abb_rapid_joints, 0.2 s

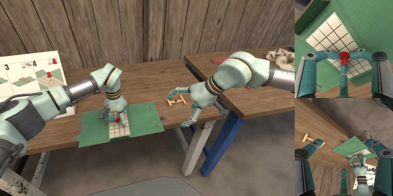R joints 96 68 -90 124 -113 75 112, 470 -246 119, 35 35 -87, -31 92 25, 119, tips 0 -68 147, 58 34 146, -59 34 146. L joints 82 9 -84 70 -135 111 109, 568 11 6, 0 0 -100, 11 99 0, 28, tips 0 24 133, 19 -10 132, -18 -10 132. Torso joints 248. Base. Camera 109 -21 513, 75 -17 -64, -22 -97 0
T_ROB_R: MoveAbsJ [95.7,67.7,-90.1,124.5,-113.3,75.2,112.0], vmax, fine, tool0;
T_ROB_R: g_MoveTo 119.1;
T_ROB_R: Set_thumb [0.0,-67.7,146.9];
T_ROB_R: Set_index [58.3,33.7,146.4];
T_ROB_R: Set_middle [-58.5,33.8,146.4];
T_ROB_L: MoveAbsJ [81.7,8.6,-84.3,70.1,-135.4,111.0,108.6], vmax, fine, tool0;
T_ROB_L: g_MoveTo 27.9;
T_ROB_L: Set_thumb [0.0,24.2,132.9];
T_ROB_L: Set_index [18.8,-10.3,132.2];
T_ROB_L: Set_middle [-17.6,-10.0,132.0];
Set_torso [247.9];
Set_base [0.0,0.0,0.0];

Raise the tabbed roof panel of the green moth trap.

T_ROB_R: g_MoveTo 119.8;
T_ROB_R: Set_thumb [0.0,-67.6,146.9];
T_ROB_R: Set_index [57.9,33.4,146.6];
T_ROB_R: Set_middle [-59.0,33.8,146.3];
T_ROB_L: g_MoveTo 31.8;
T_ROB_L: Set_thumb [0.0,24.2,132.8];
T_ROB_L: Set_index [21.1,-11.9,132.3];
T_ROB_L: Set_middle [-20.1,-11.3,132.1];
Set_base [0.1,0.1,0.0];
